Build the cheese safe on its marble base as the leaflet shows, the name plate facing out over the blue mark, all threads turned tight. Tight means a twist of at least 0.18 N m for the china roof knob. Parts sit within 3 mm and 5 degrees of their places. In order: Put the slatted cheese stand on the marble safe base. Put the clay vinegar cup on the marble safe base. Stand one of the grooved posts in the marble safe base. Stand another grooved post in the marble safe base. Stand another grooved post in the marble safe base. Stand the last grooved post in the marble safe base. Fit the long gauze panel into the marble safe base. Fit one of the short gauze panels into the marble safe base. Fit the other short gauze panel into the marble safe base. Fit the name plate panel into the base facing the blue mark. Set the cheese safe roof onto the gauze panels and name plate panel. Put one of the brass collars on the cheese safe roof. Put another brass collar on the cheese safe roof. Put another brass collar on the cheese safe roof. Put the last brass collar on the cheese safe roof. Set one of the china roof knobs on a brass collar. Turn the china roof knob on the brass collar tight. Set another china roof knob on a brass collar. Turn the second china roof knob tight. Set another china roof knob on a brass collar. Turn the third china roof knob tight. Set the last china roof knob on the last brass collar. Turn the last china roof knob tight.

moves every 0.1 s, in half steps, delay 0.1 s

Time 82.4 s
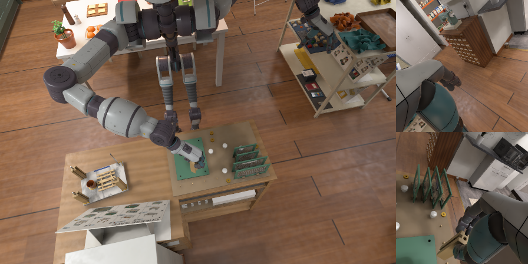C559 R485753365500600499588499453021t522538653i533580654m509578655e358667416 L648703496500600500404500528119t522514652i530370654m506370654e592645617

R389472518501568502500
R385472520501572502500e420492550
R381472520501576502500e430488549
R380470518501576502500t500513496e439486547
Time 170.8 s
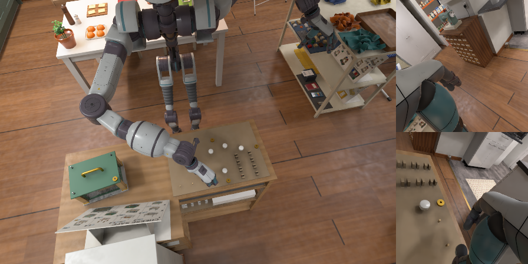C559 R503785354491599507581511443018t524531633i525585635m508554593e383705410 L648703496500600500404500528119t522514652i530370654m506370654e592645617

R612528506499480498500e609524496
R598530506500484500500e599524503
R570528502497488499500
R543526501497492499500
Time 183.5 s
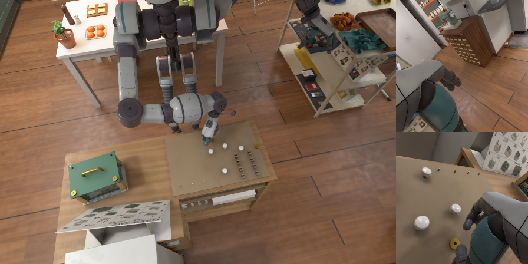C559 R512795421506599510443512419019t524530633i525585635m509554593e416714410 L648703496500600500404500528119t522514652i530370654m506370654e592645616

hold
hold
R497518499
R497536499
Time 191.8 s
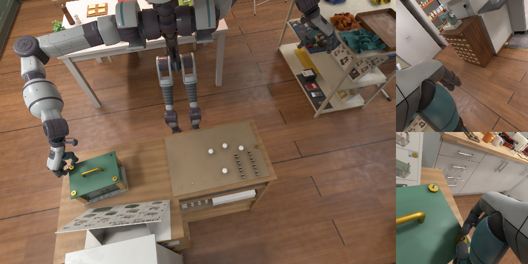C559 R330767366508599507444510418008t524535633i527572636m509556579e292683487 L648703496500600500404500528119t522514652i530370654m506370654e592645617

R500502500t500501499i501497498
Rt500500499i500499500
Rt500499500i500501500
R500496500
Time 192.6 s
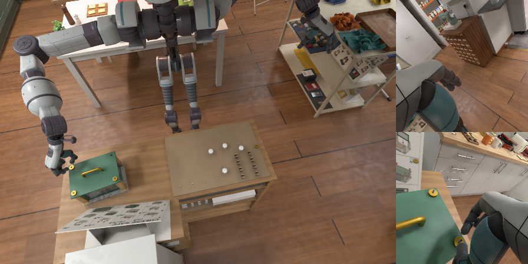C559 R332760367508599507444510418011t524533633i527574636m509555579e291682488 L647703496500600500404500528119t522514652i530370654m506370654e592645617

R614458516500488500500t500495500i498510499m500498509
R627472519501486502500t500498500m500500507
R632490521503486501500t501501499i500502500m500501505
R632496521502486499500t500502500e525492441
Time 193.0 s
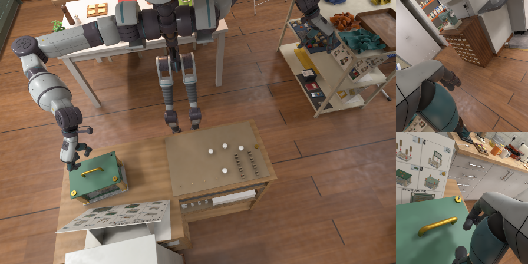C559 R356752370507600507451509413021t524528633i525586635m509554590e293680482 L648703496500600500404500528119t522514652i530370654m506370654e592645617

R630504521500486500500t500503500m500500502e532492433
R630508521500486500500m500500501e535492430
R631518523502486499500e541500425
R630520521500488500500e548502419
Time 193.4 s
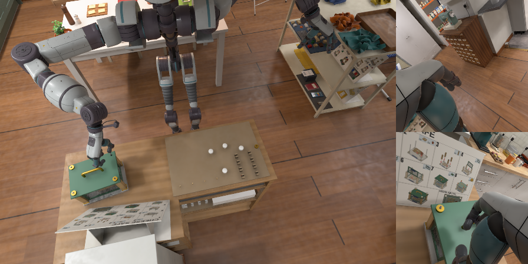C559 R384754375506600508460509409019t524530633i525586635m509554593e300679469 L647703496500600500404500528119t522514652i530370654m506370654e592645616

R628524520500488500500e557500415
R628528520502486499500
R628524520500486500500
R629526522500486500500e578510413
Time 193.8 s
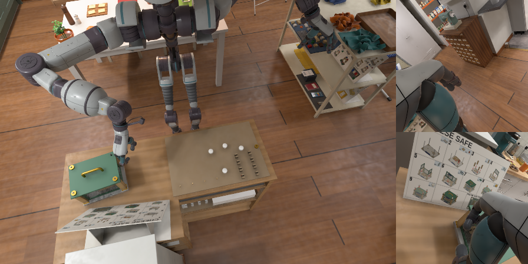C559 R411759379505600508469509405019t524531633i525586635m509554593e311679451 L648703496500600500404500528119t522514652i530370654m506370654e592645616

R628526520500486500500e586512416
R628526520500488500500e591514418
R629528522502488499500e598516422
R629528522500486500500e605520427
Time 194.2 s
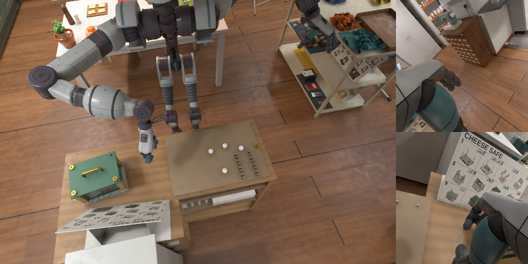C559 R439764384503600509478509403019t524531633i525586635m509554593e329682433 L648703496500600500404500528119t522514652i530370654m506370654e592645617

R629524520500486500500e604520434
R628526520500486500500e611522440
R629526522500486500500e612524446
R629524522500488500500e615524453
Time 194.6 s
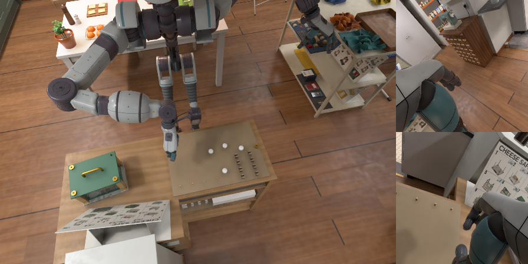C559 R466770389502600510488510401019t524531633i525586635m509554593e352686418 L647703496500600500404500528119t522514652i530370654m506370654e592645616

R628526520499488498500e617524461
R628526520499486498500e616524468
R627528523500486500500e617526476
R629526522500486500500e618526483
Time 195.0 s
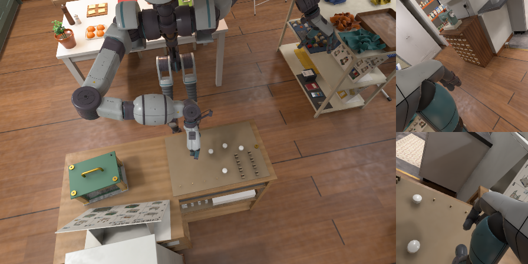C559 R493776393500599510497510401019t524531633i525586635m509554593e377691409 L648703496500600500404500528119t522514652i530370654m506370654e592645616

R629524520499488498500e619524489
R629528522499488498500e618526496
R626526521499486498500e614524502
R626524521499486498500e615522509
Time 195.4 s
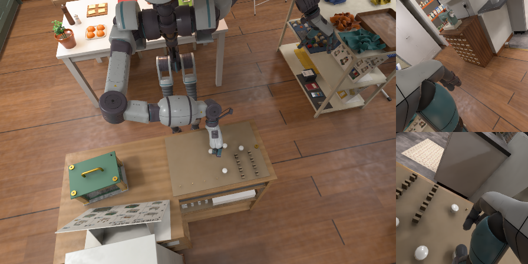C559 R521781398499599511507511401019t524531633i525586635m509554593e404697406 L648703496500600500404500528119t522514652i530370654m506370654e592645616

R626528521499488498500e614526516
R629526520499486498500e611548526
R629526520499486498500e598592542
R626528521499488498500e592624558
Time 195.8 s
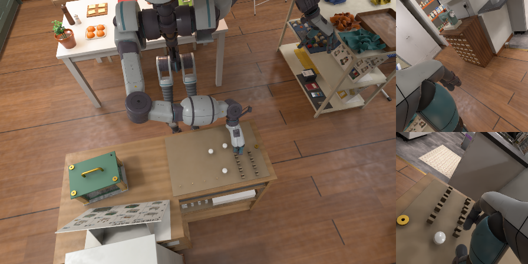C559 R548787402498599511517511402019t524531633i525586635m509554593e429703409 L648703496500600500404500528119t522514652i530370654m506370654e592645616

R616530519499488498500e589614566
R602532517499490498500e585570557
R577528512497492499500
R550524507497494499500
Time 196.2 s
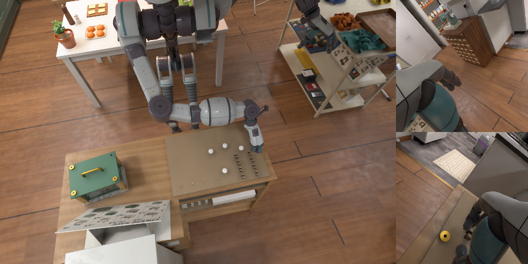C559 R572793407497599512524513404019t524531633i525586635m509554593e449724422 L648703496500600500404500528119t522514652i530370654m506370654e592645616

R525514501
hold
hold
R496500497499500498500
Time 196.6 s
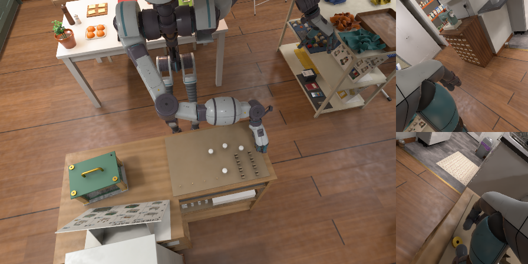C559 R577795407496599511526512404019t524531633i525586635m509554593e456725425 L648703496500600500404500528119t522514652i530370654m506370654e592645617

hold
hold
R500518500e498524510
R499536498e497544521
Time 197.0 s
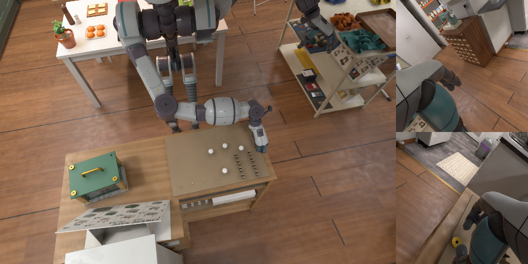C559 R577795407497599511526511404019t524531633i525586635m509554593e455725425 L648703496500600500404500528119t522514652i530370654m506370654e592645617

R500540500e499540521
R502526499
R500516500
hold
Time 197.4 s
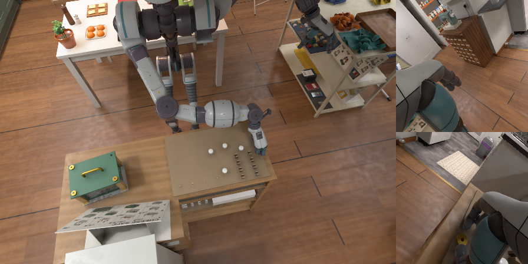C559 R577802407497599511526512404019t524531633i525586635m509554593e456732429 L648703496500600500404500528119t522514652i530370654m506370654e592645617

hold
hold
hold
R500504500
hold
R498504501i499500501
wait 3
Rt500501500i500499501
Rt500505500i500496501
hold
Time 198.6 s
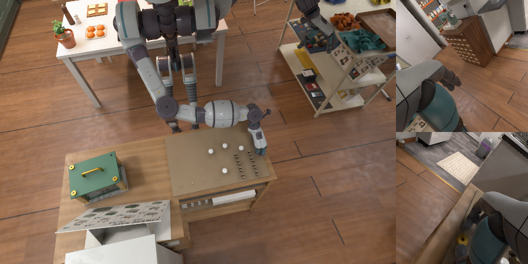C559 R577802407497599511526511404018t524531633i525585635m509554593e455733429 L647703496500600500404500528119t522514652i530370654m506370654e592645617

Ri501495500
Rt500502500i501495500
Rt500499500i501495500
Rt500496500i500495500
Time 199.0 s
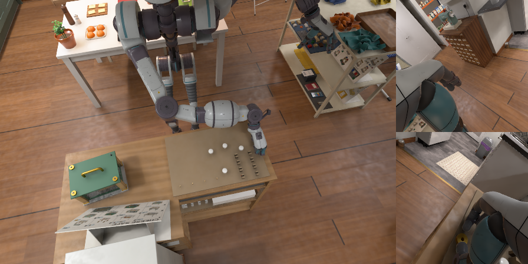C559 R577802407497599511526511404011t524536633i526581635m509554593e455733429 L647703496500600500404500528119t522514652i530370654m506370654e592645616

Ri500495500
R501504502i500495500
Ri501495500
Ri501495500
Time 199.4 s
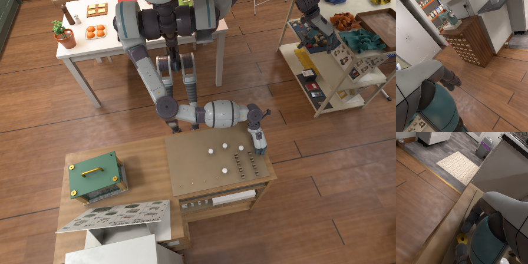C559 R577802407497599511526511404012t524532633i526576635m509554593e455733429 L647703496500600500404500528119t522514652i530370654m506370654e592645617

Ri501495500
Ri500496500
Ri500496500
Rt500501500i499500500
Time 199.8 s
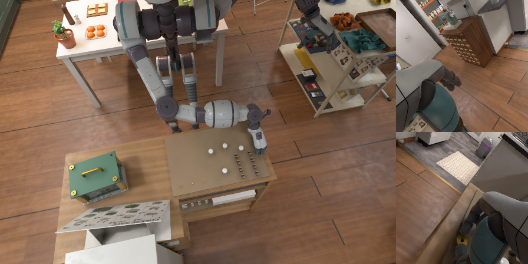C559 R577802407497599511526511404010t524532633i527571635m509554593e455733429 L647703496500600500404500528119t522514652i530370654m506370654e592645617

Rt500503499i500499499m500500499
Rt500504499i500498499m500500496
hold
Ri501496498m500500496
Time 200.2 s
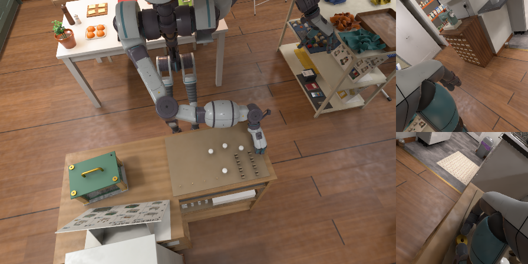C559 R577802407497599511526511404009t524533633i527571635m509554591e455733429 L647703496500600500404500528119t522514652i530370654m506370654e592645617

Rm500500496
Rm500500496
hold
R500496500m500500497
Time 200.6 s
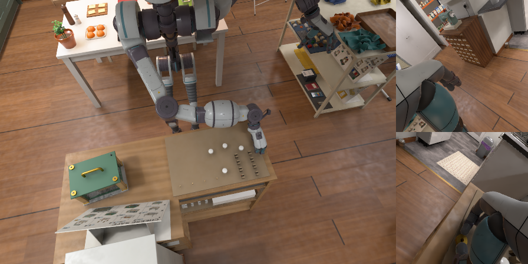C559 R577802407497599511526511404008t524534633i527572635m509554586e455733429 L647703496500600500404500528119t522514652i530370654m506370654e592645617

R500484500
R495464498
R481450498t500503499i501495498m500501498
R443448492500502500500e442482463
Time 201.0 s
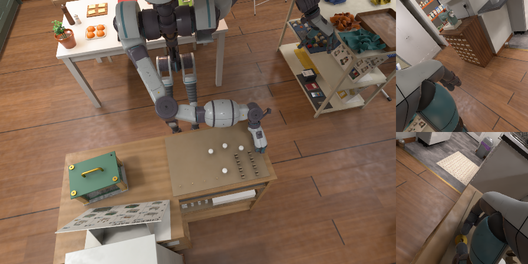C559 R577799407497599511526511404008t525534634i527572635m509554583e455731428 L648703496500600500404500528119t522514652i530370654m506370654e592645617

R405456488m500501497e407486454
R376468482502504499500t499504498i501493498e381494455
R369474481e373496463
R367476482501504502500e372496471
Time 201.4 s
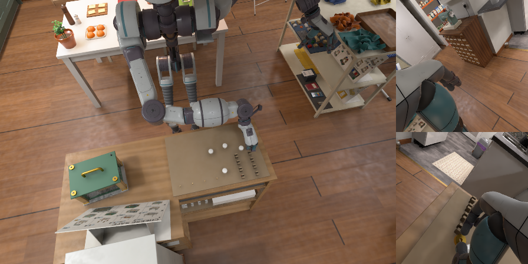C559 R559789405498599510525510404008t525535634i527571636m509556580e437729420 L648703496500600500404500528119t522514652i530370654m506370654e592645617

R367476482e373492477
R367476482504504503500e371490482
R365476483e371486491
R365478483504504503500e370484498
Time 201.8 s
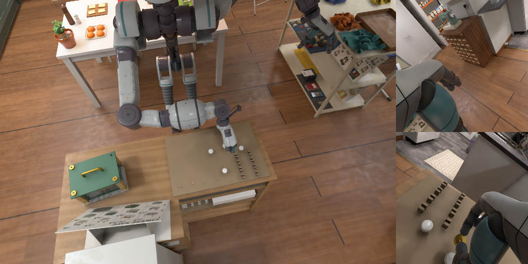C559 R531784401499599510523510403007t525535634i527571637m509556580e409728415 L648703496500600500404500528119t522514652i530370654m506370654e592645617

R364476481501504502500e371480505
R365478483e370480512
R367476482501502502500e370476521
R367476482503504501500e372472529
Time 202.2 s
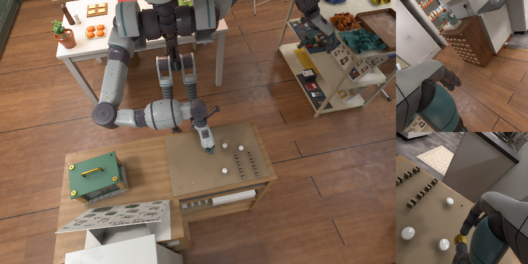C559 R502779398499599510520510403007t525535634i527571637m509556580e381724416 L647703496500600500404500528119t522514652i530370654m506370654e592646617

R365476483503504501500e373468535
R364478481501504502500e374468543
R366476480501504502500e378466550
R367476482503504501500e381462557
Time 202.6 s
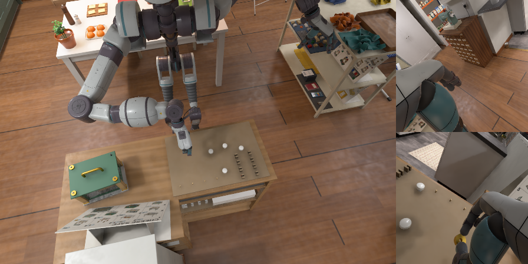C559 R474774394499599510518510402007t525535634i527571637m509556580e353718423 L648703496500600500404500528119t522514652i530370654m506370654e592646617

R368476484503504501500e386460566
R368476484e389460574
R368476484500504500500e396458579
R367478482e403458585
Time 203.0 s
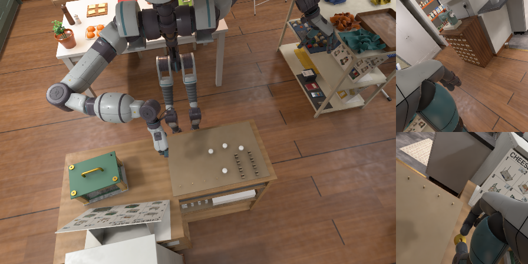C559 R446769390499599511516511402007t525535634i527571637m509556580e328710438 L648703496500600500404500528119t522514652i530370654m506370654e592645617

R369474481500504500500e409454588
R367476482e419456590
R367476482503504501500e428458590
R367476482e437458590
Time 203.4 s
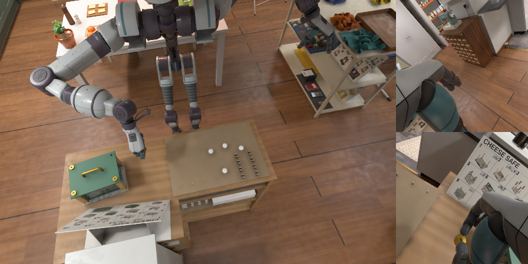C559 R417764387499599511513511401007t525535634i527571637m509556580e309701457 L647703496500600500404500528119t522514652i530370654m506370654e592646617

R370476483500504500500
R375480485500504500500
R388484485500504500500
R421504489
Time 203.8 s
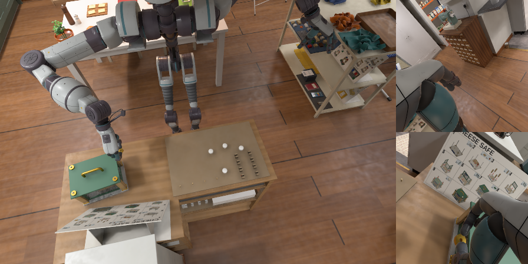C559 R390759383500599511511511401007t525535634i527571637m509556580e297693476 L647703496500600500404500528119t522514652i530370654m506370654e592646617

R455520495
R483518497
hold
hold
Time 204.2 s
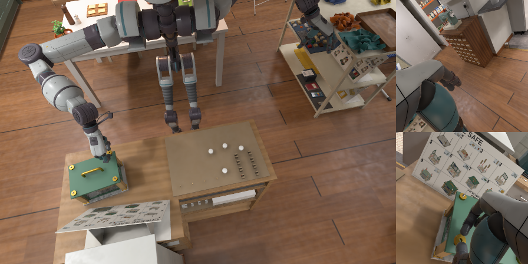C559 R378761382500599511510511401007t525535634i527571637m509556580e293691483 L647703496500600500404500528119t522514652i530370654m506370654e592645617

hold
R498506501
R496512497501500502500
R496514497
